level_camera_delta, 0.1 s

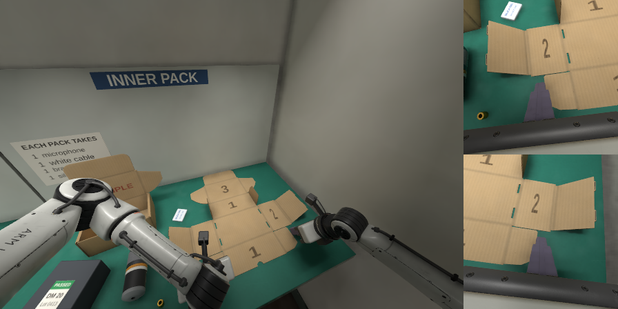R 244 572 351, -17 87 46, 93 -1 36, 0. L -88 573 225, -18 87 47, 93 0 36, 0. Base. Camera 589, 0 53 85, 100 0 0

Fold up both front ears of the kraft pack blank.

R499499499500500500501 L501498500500500500501 B500500500
